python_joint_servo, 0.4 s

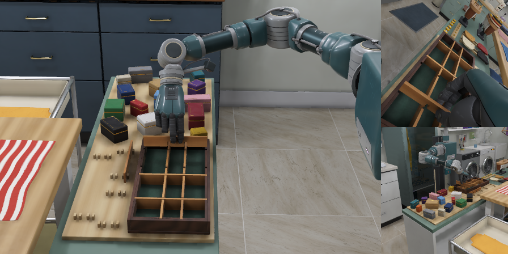R joints 88 63 -97 85 129 -71 -79, 518 -248 885, -1 5 -100, -3 100 5, 0, tips 15 38 123, 24 53 125, 6 53 125, -10 40 63, -20 38 55. Torso joints 629. Base. Camera 442 1108 1647, 3 -88 -47, -100 -3 1
arm.servo_j([1.540, 1.096, -1.685, 1.479, 2.259, -1.237, -1.382])
arm.gripper.move(0.000)
arm.move_thumb(0.015, 0.038, 0.123)
arm.move_index(0.024, 0.053, 0.125)
arm.move_middle(0.006, 0.053, 0.125)
arm.move_ring(-0.010, 0.040, 0.063)
arm.move_little(-0.020, 0.038, 0.055)
torso.move(0.629)
base.move(0.000, 0.000, 0.000)

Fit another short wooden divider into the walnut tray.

arm.servo_j([1.539, 1.094, -1.688, 1.487, 2.243, -1.227, -1.375])
arm.move_thumb(0.017, 0.055, 0.117)
arm.move_index(0.022, 0.045, 0.121)
arm.move_middle(0.005, 0.044, 0.121)
